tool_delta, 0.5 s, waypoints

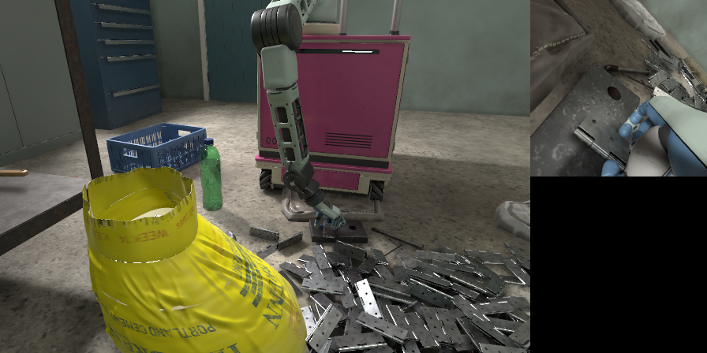R 210 570 940, -1 100 0, 98 1 -20, 18, tips 14 17 91, 14 60 91, 5 37 57, -8 35 50, -18 34 46. Camera 599, 0 38 93, 100 0 0

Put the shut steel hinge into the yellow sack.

R496496457500500500485t501508498i501491498m500501497r500501498l500501497
